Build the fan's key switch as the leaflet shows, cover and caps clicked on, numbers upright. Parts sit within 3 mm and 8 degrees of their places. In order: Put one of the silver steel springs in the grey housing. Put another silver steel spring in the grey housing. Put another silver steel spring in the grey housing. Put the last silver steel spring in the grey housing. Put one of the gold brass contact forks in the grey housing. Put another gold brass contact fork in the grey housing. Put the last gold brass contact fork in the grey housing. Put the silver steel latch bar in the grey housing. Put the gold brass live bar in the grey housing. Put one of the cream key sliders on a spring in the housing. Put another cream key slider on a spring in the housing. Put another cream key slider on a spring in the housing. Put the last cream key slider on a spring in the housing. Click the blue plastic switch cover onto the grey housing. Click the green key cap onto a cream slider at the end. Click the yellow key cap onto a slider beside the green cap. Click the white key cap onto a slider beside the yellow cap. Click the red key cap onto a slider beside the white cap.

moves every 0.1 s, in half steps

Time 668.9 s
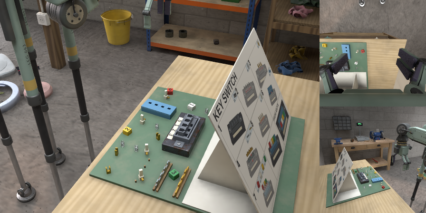C536 R490603510500600500538500592120e475569595

hold
B504497500
B515489500
B528479501
B536473501
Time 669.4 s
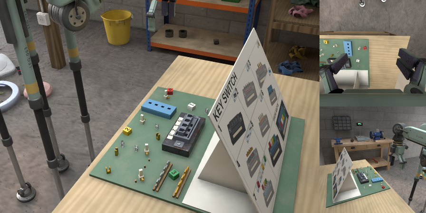C536 R495603502500600500538500593120e478569589

B536473501
B529479501
B515489500
hold
hold
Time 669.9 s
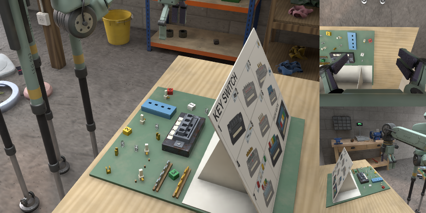C536 R501603492500600500538500593120e486569577

hold
hold
hold
hold
R506502495500498500460
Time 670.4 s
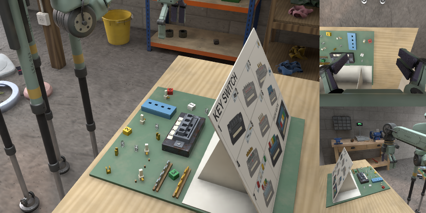C536 R501603492500600500538500593120e486569577

R513506485500496500460
R532518464500492500460
R552536441500488500460
R568562421500484500460
R580586410500480500460
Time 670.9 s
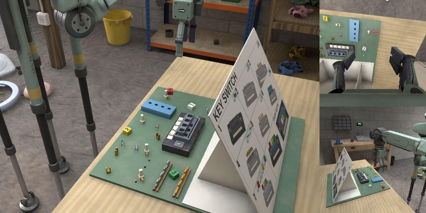C536 R513613479499600500528500596086e493570567

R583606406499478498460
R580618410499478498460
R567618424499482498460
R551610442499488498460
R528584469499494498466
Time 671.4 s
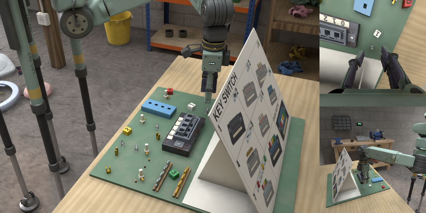C536 R530641460499600501514499599041e505581547

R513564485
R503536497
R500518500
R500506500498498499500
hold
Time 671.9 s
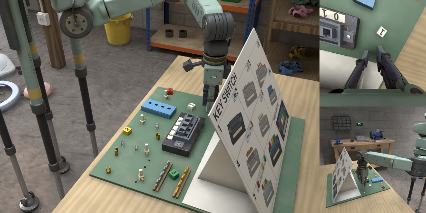C536 R531648459500600500512500599020e507586546

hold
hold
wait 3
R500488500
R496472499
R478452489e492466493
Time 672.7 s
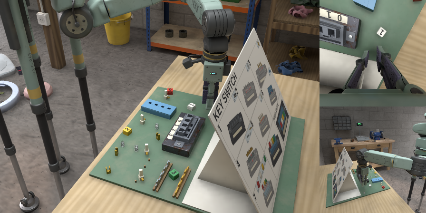C536 R530644459500600500512500599020e507585546

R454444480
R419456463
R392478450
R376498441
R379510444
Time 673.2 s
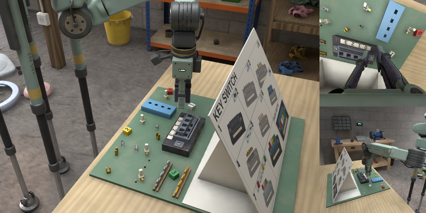C536 R506637448500600500512500599020e505577539

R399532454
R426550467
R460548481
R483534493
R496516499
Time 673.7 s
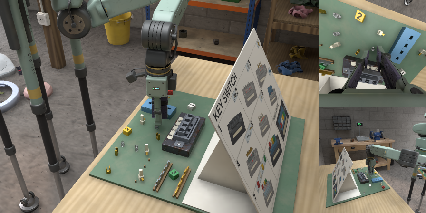C536 R493646442500600500512500599020e507578531

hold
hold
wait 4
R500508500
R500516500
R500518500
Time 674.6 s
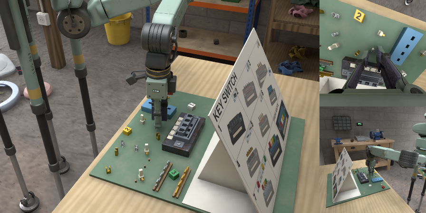C536 R492648442500600500512500599020e507580531

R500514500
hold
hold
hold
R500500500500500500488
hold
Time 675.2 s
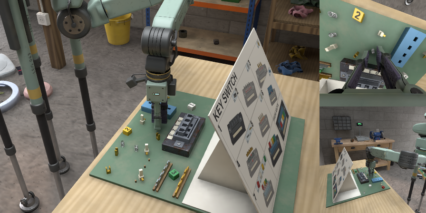C536 R492650442500600500512500599020e507580531

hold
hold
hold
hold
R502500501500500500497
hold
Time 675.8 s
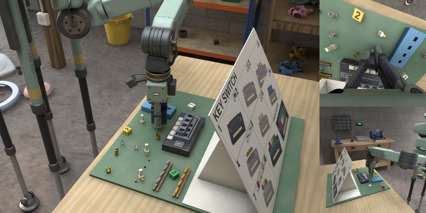C536 R492650442500600500512500599009e507580531

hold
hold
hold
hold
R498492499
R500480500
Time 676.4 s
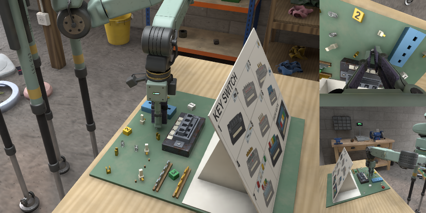C536 R492650442500600500512500599008e507580531

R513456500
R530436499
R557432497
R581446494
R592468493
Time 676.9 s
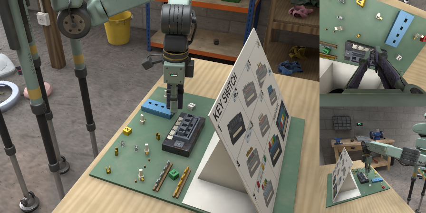C536 R506635441499600500512500599008e506576531

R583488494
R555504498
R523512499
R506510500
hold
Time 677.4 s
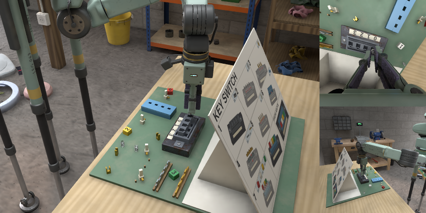C536 R515636440499600500512500599008e507578530

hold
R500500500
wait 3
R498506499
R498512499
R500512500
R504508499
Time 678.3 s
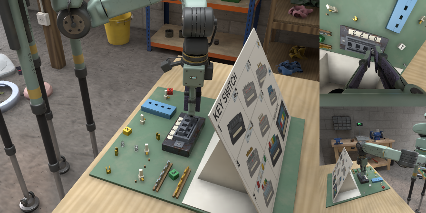C536 R515637440500600500512500599008e507579530

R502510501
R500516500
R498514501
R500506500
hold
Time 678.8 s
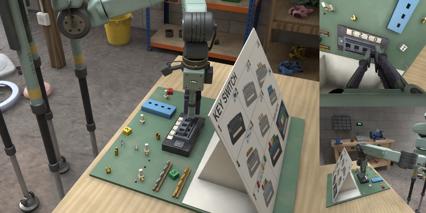C536 R515640440500600500512500599008e507580530

hold
hold
R500498500
R500496500500500500509
hold
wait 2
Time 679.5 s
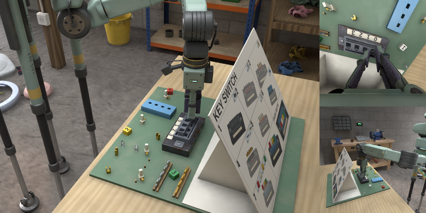C536 R515639440500600500512500599018e507580530

R502498501
R505490506500494500500
R512482516500482500500
R529484542500454500500
R546492567500428500503
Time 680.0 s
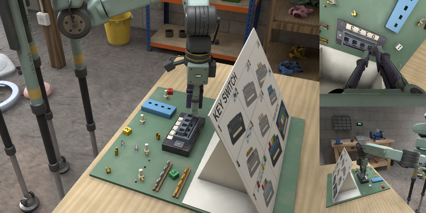C536 R517637442500600500503500600018e506578534

R562498584500408500500e491500570
R568500592500398500500e490508572
R569506595500394500500
R567512594500396500500
R551530572500420500500
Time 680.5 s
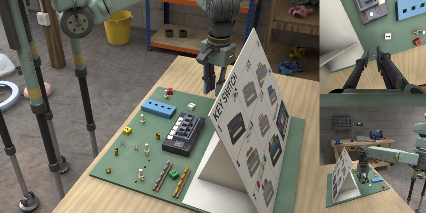C536 R535638467500600499421500562021e503578552

R537548551502442501500
R521548527502468501500
R508532509501488498500
R501516502501498498500
hold
